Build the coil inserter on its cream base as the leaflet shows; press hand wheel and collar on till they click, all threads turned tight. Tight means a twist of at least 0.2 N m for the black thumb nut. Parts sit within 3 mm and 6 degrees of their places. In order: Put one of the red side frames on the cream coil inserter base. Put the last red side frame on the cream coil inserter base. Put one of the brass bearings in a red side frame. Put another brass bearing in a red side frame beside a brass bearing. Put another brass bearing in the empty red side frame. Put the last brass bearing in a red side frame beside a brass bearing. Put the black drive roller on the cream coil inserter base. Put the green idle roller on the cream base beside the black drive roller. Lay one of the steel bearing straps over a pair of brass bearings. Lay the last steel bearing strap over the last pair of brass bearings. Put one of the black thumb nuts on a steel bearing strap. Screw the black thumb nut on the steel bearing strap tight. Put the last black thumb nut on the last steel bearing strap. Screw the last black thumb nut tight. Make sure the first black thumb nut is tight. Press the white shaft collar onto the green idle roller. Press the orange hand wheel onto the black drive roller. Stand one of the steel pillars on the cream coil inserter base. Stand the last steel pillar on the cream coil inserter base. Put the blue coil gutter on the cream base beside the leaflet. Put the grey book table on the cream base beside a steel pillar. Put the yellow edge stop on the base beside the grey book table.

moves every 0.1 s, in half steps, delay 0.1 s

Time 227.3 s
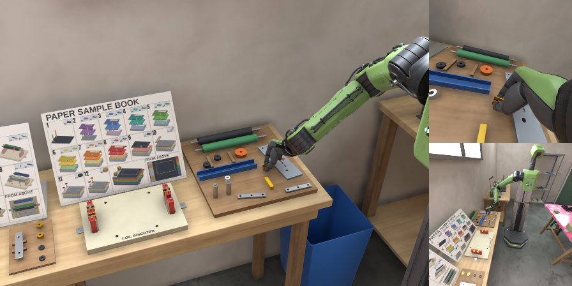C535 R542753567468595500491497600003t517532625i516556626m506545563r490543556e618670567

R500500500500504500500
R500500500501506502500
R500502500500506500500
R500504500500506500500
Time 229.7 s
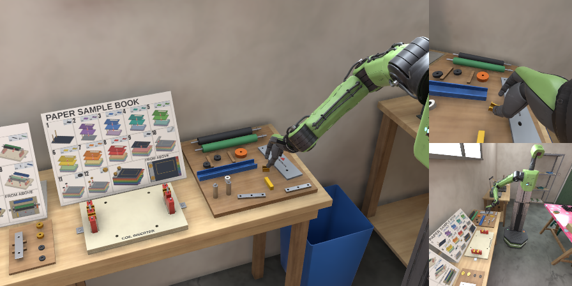C535 R543745569465593507495491599015t514525625i515567626m506543573r490540566e616664571

R489450487522456481500m500500501
R489480487518454473500
R492498488517452470500
R494510492516452468500
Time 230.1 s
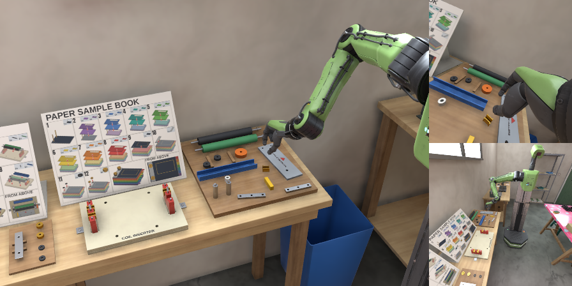C535 R541733568470595512470479593014t514526625i515567626m506543574r490540566e603645578

R494512496516454468500
R495514498517454470500
R496514497517454470500
R496514497515452471500
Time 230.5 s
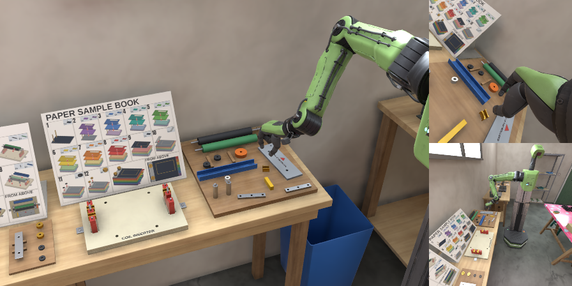C535 R541735567490598517433480571014t514526625i515567626m506543574r490540566e597639578

R498514496515452471500e469476495
R498514496517452470500e480484496
R500512496516452473500e488492497
R499510498515456475500e482488495
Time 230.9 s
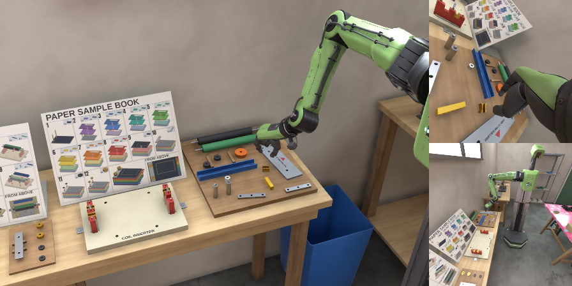C535 R541738567503596527410491542014t514526625i515567626m506543574r490540566e592634577

R499510498514460478500e482490495
R499508498512466483500
R499506498509474487500
R501502497504486494500
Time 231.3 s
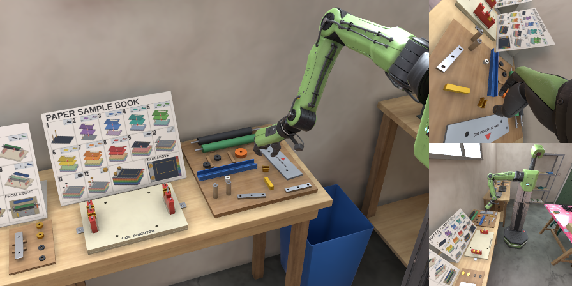C535 R541740567509592538401504514014t514526625i515567626m506543574r490540566e589632576

R502500499501496497500
hold
hold
hold
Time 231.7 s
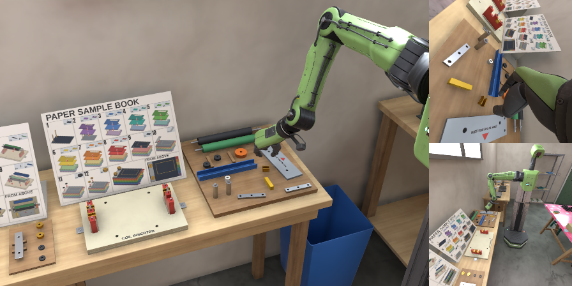C535 R541740567509591540400507507014t514526625i515567626m506543574r490540566e587631576

R500490500e503490501
R500474500e503476501
R500462500e503464501
R502462499e503464501
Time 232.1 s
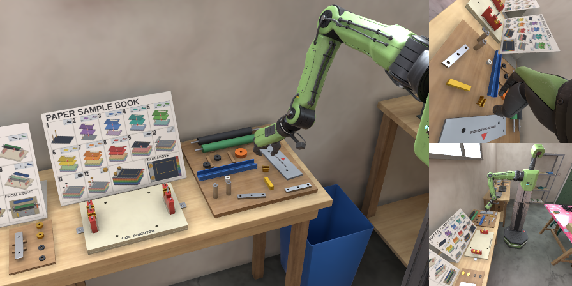C535 R541738567509591540401507508014t514526625i515567626m506543574r490540566e587629576

R502474499e503476501
hold
hold
hold
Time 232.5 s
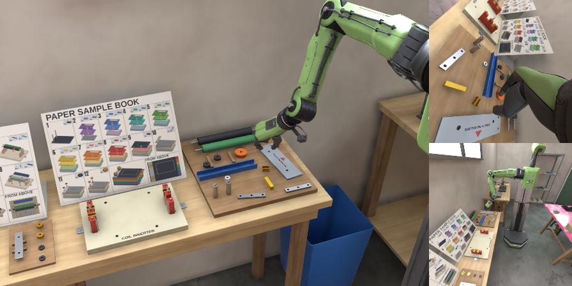C535 R541732567509591540401507508014t514526625i515567626m506543574r490540566e587624576

R497514504493498499500t501498500i500502500
R499528507484496499500
R501542511477496502500
R503552510474494506500
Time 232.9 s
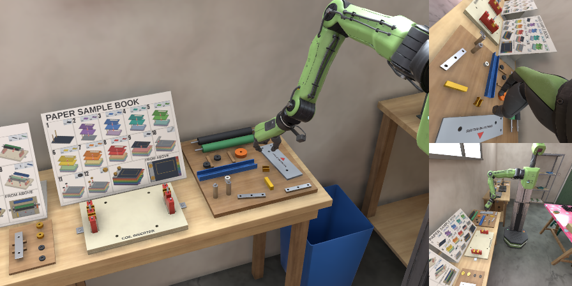C535 R541735567509593536400507506016t515525625i515569626m506543574r490540566e592627577

R504556503477494509500
R502556495485494510500
R500550491491496509500
R499542494496496506500
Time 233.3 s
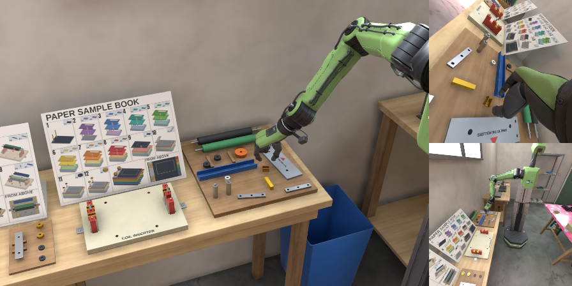C535 R541746568504598521400503501017t515524625i515569626m506543574r490540566e609643577

R498532496500498504500
R497524499
R499514498
R500504500
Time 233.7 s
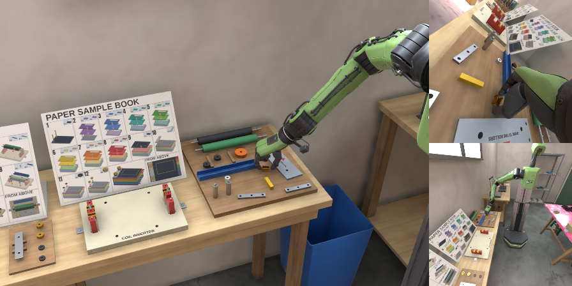C535 R541754567500598520400500500017t515524625i515569626m506543574r490540566e616654572

R500502500500500500500
hold
Rt500505500i500495500
Rt500506500
Ri500494500
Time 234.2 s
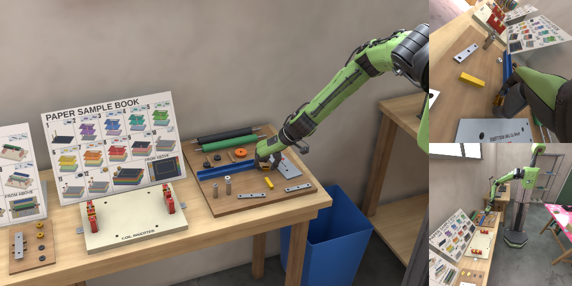C535 R541754567499598520400499500016t515524625i515569626m506543574r490540566e617655572

Rt501506500i501494500
Rt501503499i501495499
Rt501509498i501489497m500500498r500500499
R503502501t501513496i502485495m500500497r500500497
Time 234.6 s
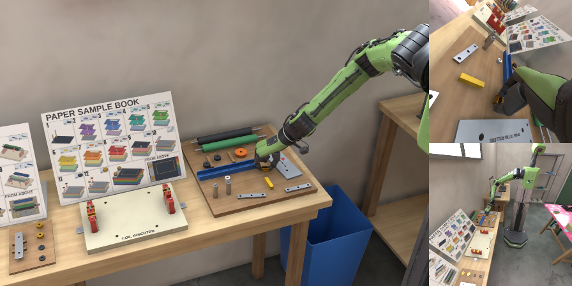C535 R541754567499598520400499500008t515530625i515564626m506543574r490540566e616655571

Rt501514496i502485495m500500497
Rm500500497r500500497
R501496502t501514496m500500497r500500497
R501488502t502514496m500500497
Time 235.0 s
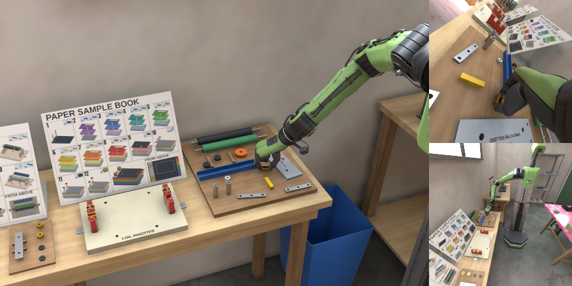C535 R541754567499598520400499500006t515532624i515561625m506544571r490540563e616655571

R499476507503504496500t502511497i502489497m500500497r500500497
R499464512508506494500t501507498i501493498m500500497
R495444513516510492500t501505499i501494499m500500497r500501497
R495428509523514493500
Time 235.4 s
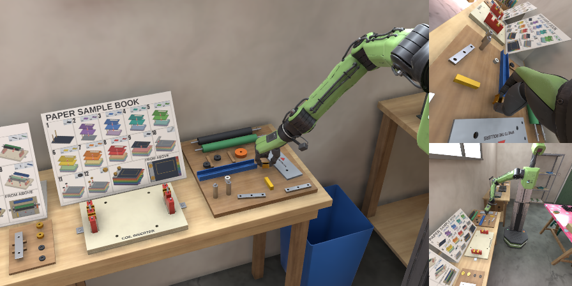C535 R541750568502597522400501502006t515532624i516561625m507544567r490540559e613649574

R494418487527512496500t501506498i501493498m500501498r500501499
R496420464525504497500t500509497i501492497r499501499
R497442435513484496500t500510497i501491497
R495472416498466492500t501511497i502490497m500500499r500501499
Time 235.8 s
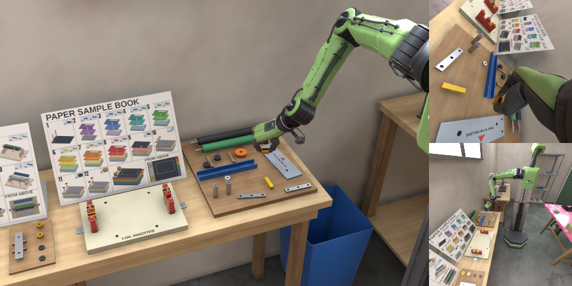C535 R540734567507592538400503509006t515531624i516561625m507545564r490542557e597631578

R490492418488460493500t501510497i501491497
R487500431485460496500t501508498i501492498m500500499
R485504445487466500500t501506498i501494498
R486502458489474501500t501508498i501492498
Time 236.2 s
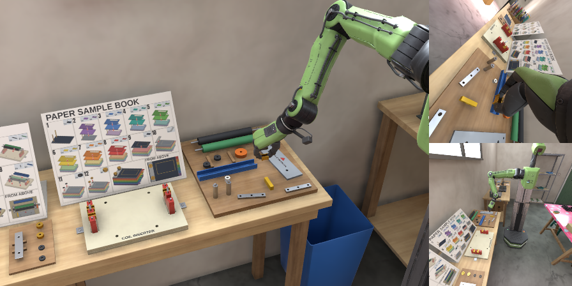C535 R537730551501594535402507484006t515532624i515561625m507545563r490543556e592628577

R492500475494486501500t501506499i501494498m500500501r500500501
R497500488
R498500496498500501500e504506500
Rm500500501
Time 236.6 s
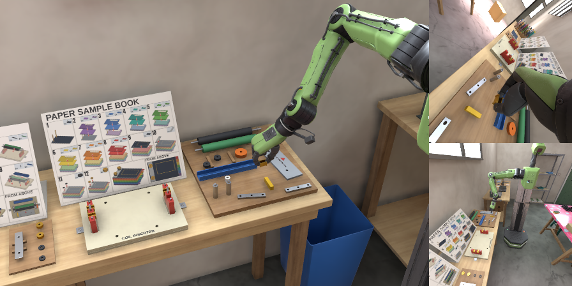C535 R535731545497595530404506471007t515531624i516561625m507545564r490543557e594630577

hold
B501500500
R500500500 B506500500
B516500500
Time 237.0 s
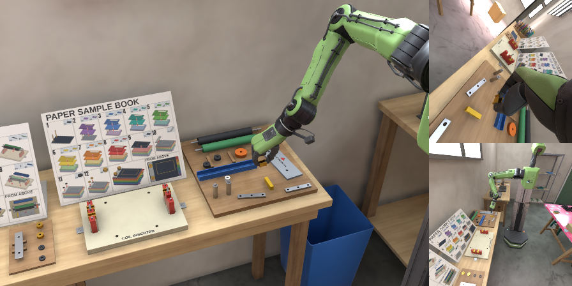C535 R535731545496595529404505471007t515531624i516562625m507545565r490543557e595631577

B529500501
B541500501
B550500501
B558500501
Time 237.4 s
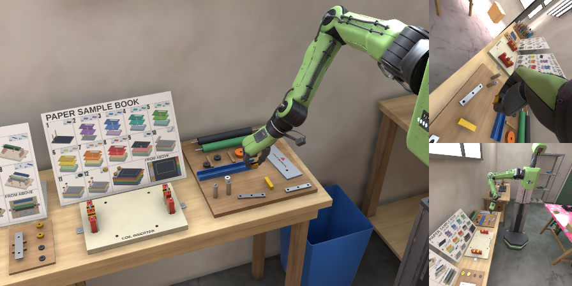C535 R528731542496596529404505471007t515531624i516562625m507545565r490543557e585631574

B564500501
B568500501
B569500501
B568500501
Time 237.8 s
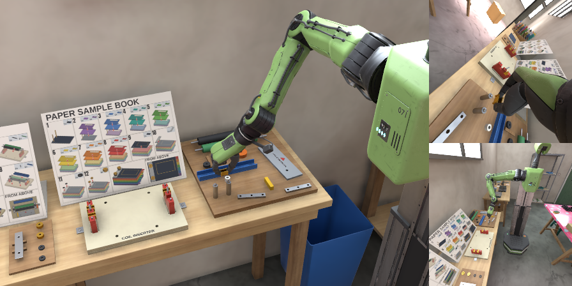C535 R501731533496595529404505471007t515531624i516562625m507545565r490543557e561631565

B565500501
B560500501
B552500501
B543500501
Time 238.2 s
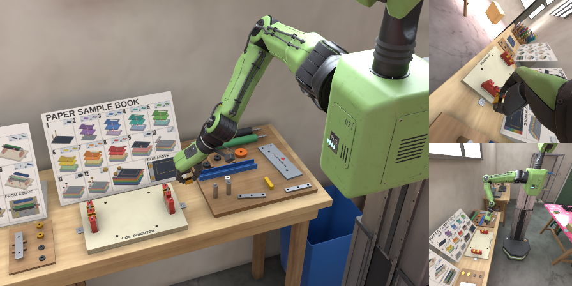C535 R475731523497595530404506471007t515531624i516562625m507545565r490543557e535631556

B533500501
B521500500
B509500500
hold
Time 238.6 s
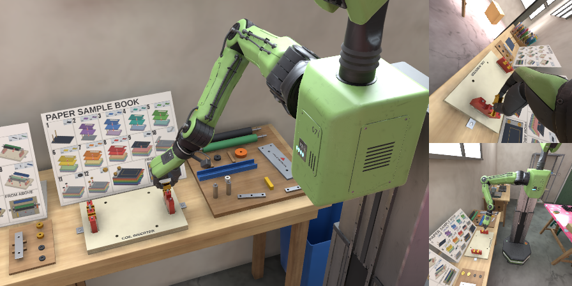C535 R461731518497595530405506471007t515531624i516562625m507545565r490543557e520631551

hold
hold
hold
hold
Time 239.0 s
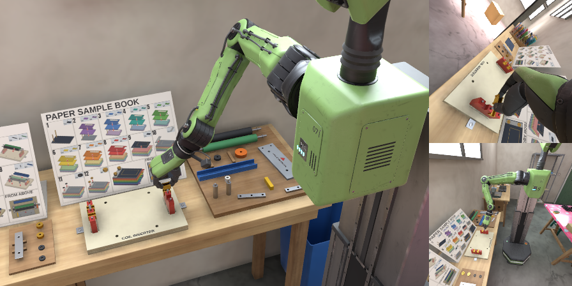C535 R461731518496595529405505471007t515531624i516562625m507545565r490543557e520631551

R504510505504498503500
R510520511506496504500
R511530510504498505500
R506534504501498506500
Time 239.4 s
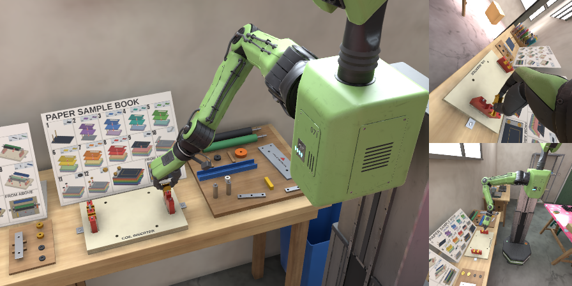C535 R462733519495595531405505470007t515531624i516562625m507545565r490543557e526636551

R502532499
R499522498499500503500
R499512498
R499504498
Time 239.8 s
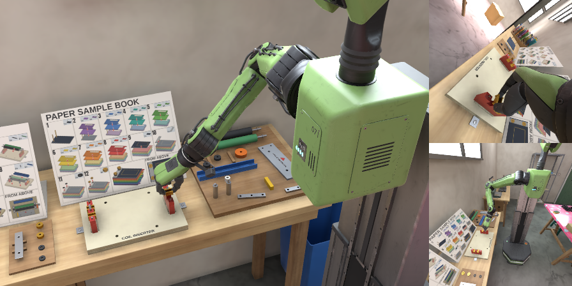C535 R462739520492594532405502469007t515531624i516562625m507545565r490543557e536648549

hold
hold
hold
R500502500
R500504500498500501500
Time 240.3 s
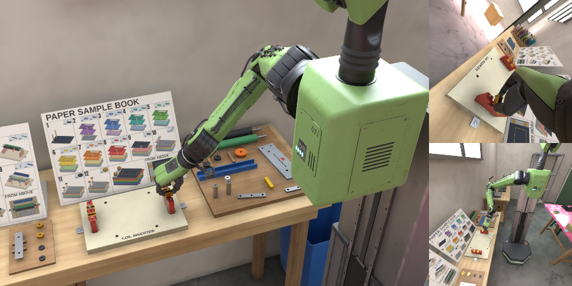C535 R462739520492595532405502469007t515531624i516562625m507545565r490543557e537649548

R500506500
R500504500
R502502499
R504502500
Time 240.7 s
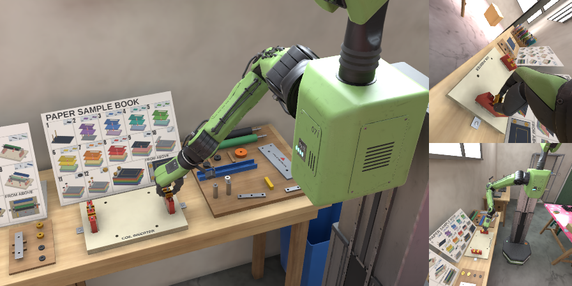C535 R462740520491595531405501469007t515531624i516562625m507545565r490543557e538650548

R502502499
R497500499
R496500497
R496500497
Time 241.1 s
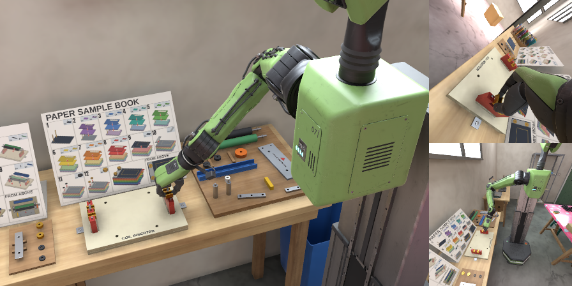C535 R462741520491595531405501469007t515531624i516562625m507545565r490543557e538651548

R499500498
R502498499
R504500500t500507498i500495499r500499501
R504500500
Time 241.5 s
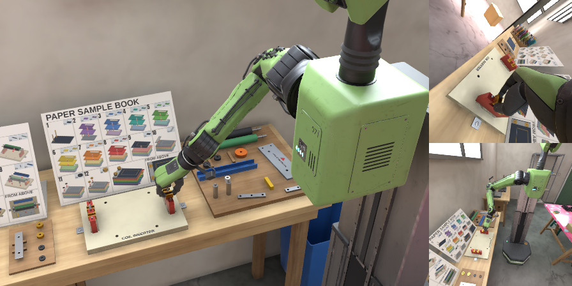C535 R462740519491595531405501469007t515531624i516561625m507545565r490543557e538651548

R502500499
R498498496
R496500497
R496500497
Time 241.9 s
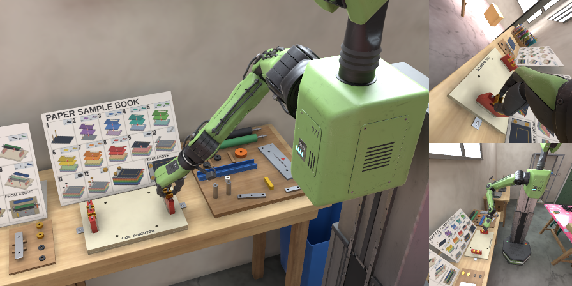C535 R463741519491595531405501469006t514532624i515562625m507545565r490542558e538651548

R499500498498500501500
R500500500496500500500
R502500504493500499500
R502502504490500498500
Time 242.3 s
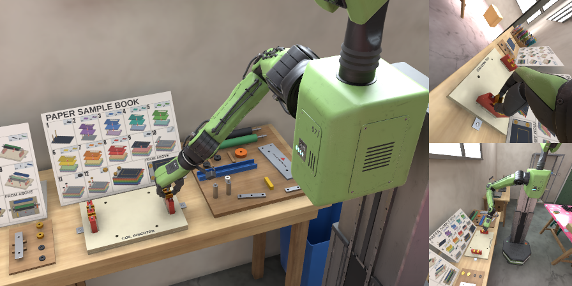C535 R462741519491595530405501469006t514532624i515562625m507545565r490542558e538651548

R501502502491500500500
R499502503489500501500
R499502503489500501500
R500504504491500500500t502506498i501493498
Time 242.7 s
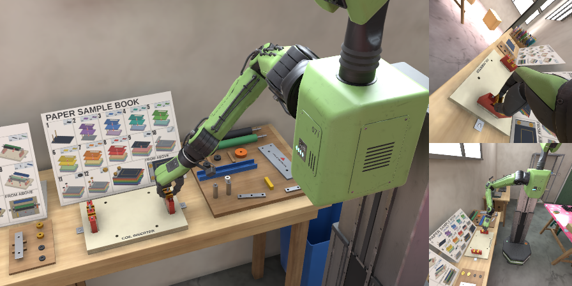C535 R462741519491597522405499469006t514532624i515562625m507545565r490542558e536647549

Rt502508498i501492498r500501499
R499502503497500499500t502509497i501490497m500500499
R499502503t502506498i501493498
Ri501494498m500500501r500499501
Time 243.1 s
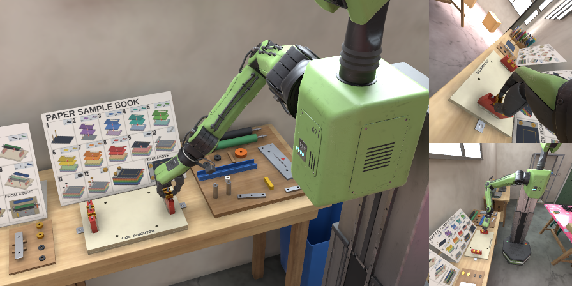C535 R462741519492598518405498469006t514532624i515562625m507545564r490543557e535646549

Rm500499502r500499502
R501502502502502499500m500499503r500499502
R501500502504502500500r500500502
R500498500507500501500t501506499
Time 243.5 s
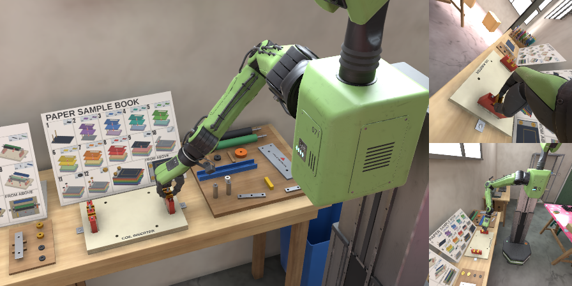C535 R463741520492598519405498470006t515532623i515562625m507544566r490542559e535646550

R498496496510500502500t501508499i501492498
R500494496512500501500t501506499i501494499m500501499r500500499
R501494497513500500500r500500498
R499494498512498501500
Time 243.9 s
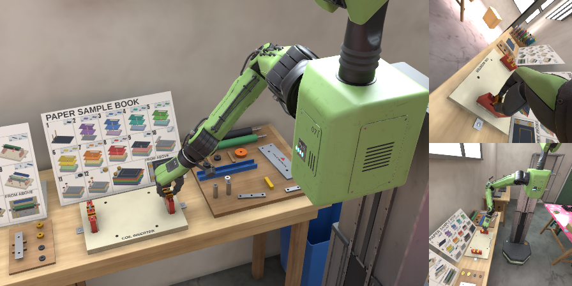C535 R462740520492596526405500470006t515532624i516562626m507544566r490542559e536648549

R499494498509498500500
hold
R500496500
hold
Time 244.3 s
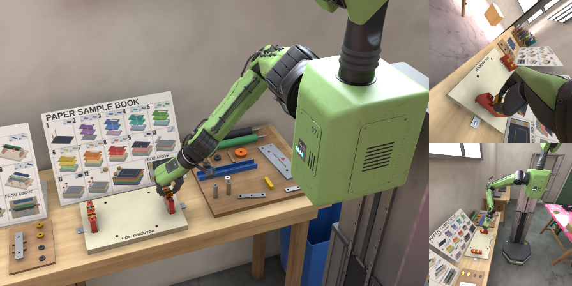C535 R462739520492595531405502469006t515532624i516562626m507544566r490542558e537649548

R500498500
hold
hold
R502498504488502497500
R503498505478502495500
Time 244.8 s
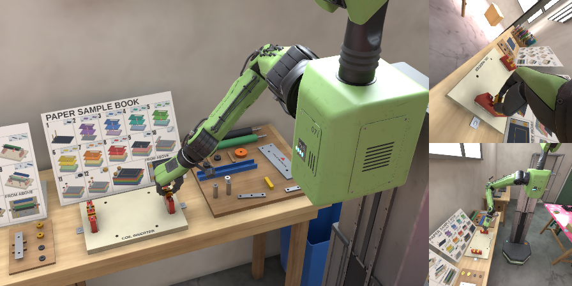C535 R462739520492595530405502469006t515532624i516562626m507544566r490542558e536648549

R500498504482502495500
hold
hold
R502498499500500500500
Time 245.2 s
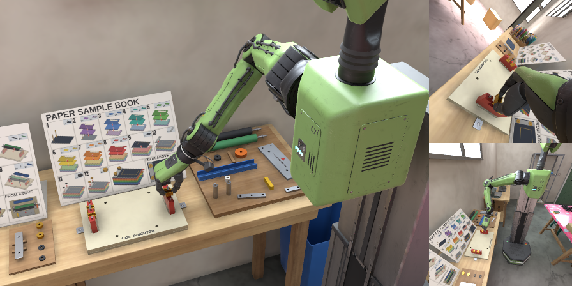C535 R462739520494598520405501470006t515532624i516562626m507544566r490542558e532641551

hold
hold
R499506498499498503500
R499510498
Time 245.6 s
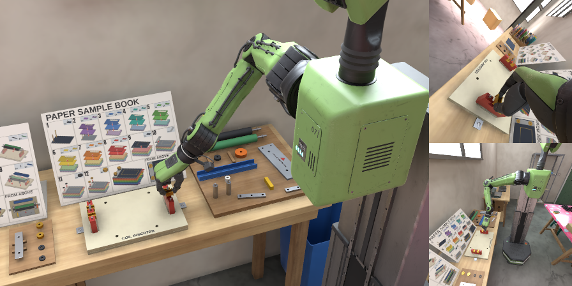C535 R463739520494598520405501470006t515532624i516562626m507544566r490542558e531641551

R502508499
R500504500
R497502499501500502500
R496502497t500505499
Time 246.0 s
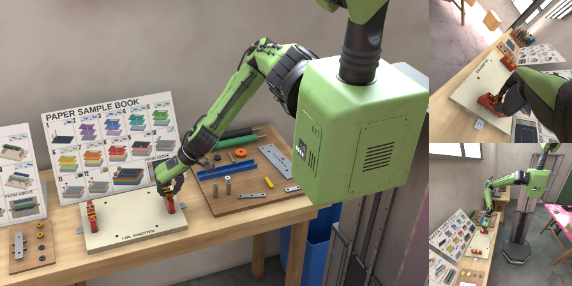C535 R462740520493598520405499469006t515532624i516562626m507544566r490542558e534644550

R499500498
R503500501
R504500500499500498500
R504500500
